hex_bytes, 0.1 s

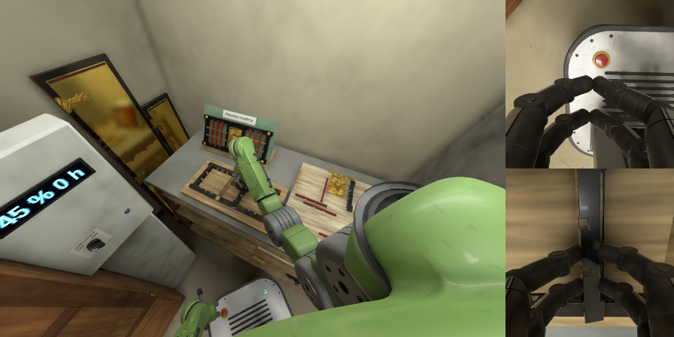R -36 688 453, 2 100 -4, -89 4 45, 11, tips 18 -12 146, 18 14 146, -18 14 146, -18 -13 145. L -193 1010 -18, 0 100 0, 92 0 38, 0, tips 18 9 146, 18 -4 146, -18 -6 146, -18 7 146. Base. Head -22 50. Camera 1502, 0 77 64, 100 0 0

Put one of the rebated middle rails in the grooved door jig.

7FB80780A7697F9801FFF800800800800800800800800800800800800800800800800800800FFF8008008008008008008008008008008008007FF8027FD800800
